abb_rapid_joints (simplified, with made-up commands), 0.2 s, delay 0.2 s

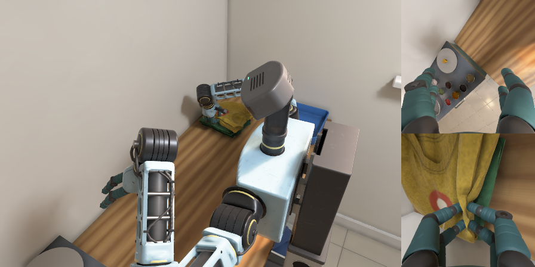R joints 79 73 -89 100 62 -94 -58, 453 -476 63, -1 -44 -90, 7 89 -44, 1, tips 19 -12 128, 19 6 126, -19 7 127, -19 -10 128. L joints 171 81 -108 127 120 -115 85, 298 311 401, 42 3 -91, -75 -56 -37, 112, tips 19 66 131, 19 -66 131, -19 -66 131, -19 67 131. Torso joints 622. Base. Camera -82 653 987, 37 -68 -63, -89 -45 -4
T_ROB_R: MoveAbsJ [78.7,73.2,-88.7,99.9,62.2,-94.1,-58.0], v10, fine, tool0;
T_ROB_R: g_MoveTo 1.5;
T_ROB_R: Set_thumb [18.7,-12.2,128.2];
T_ROB_R: Set_index [18.6,5.5,125.8];
T_ROB_R: Set_middle [-18.6,6.7,127.0];
T_ROB_R: Set_ring [-18.6,-9.9,128.2];
T_ROB_L: MoveAbsJ [170.6,81.0,-107.5,127.2,119.6,-115.2,84.9], v10, fine, tool0;
T_ROB_L: g_MoveTo 111.7;
T_ROB_L: Set_thumb [19.1,65.5,130.9];
T_ROB_L: Set_index [18.6,-65.8,131.1];
T_ROB_L: Set_middle [-18.6,-66.2,130.9];
T_ROB_L: Set_ring [-18.6,66.6,131.3];
Set_torso [622.4];
Set_base [0.0,0.0,0.0];

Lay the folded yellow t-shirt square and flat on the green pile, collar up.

T_ROB_R: MoveAbsJ [78.7,72.7,-88.5,100.5,62.3,-94.8,-57.1], v20, fine, tool0;
T_ROB_R: g_MoveTo 0.0;
T_ROB_R: Set_thumb [18.7,12.9,113.7];
T_ROB_R: Set_index [18.6,-25.0,102.6];
T_ROB_R: Set_middle [-18.6,-26.6,101.6];
T_ROB_R: Set_ring [-18.6,26.4,100.9];
T_ROB_L: Set_thumb [19.0,65.7,130.9];
T_ROB_L: Set_index [18.6,-66.0,131.4];
T_ROB_L: Set_middle [-18.6,-65.6,131.2];
T_ROB_L: Set_ring [-18.6,66.5,131.4];
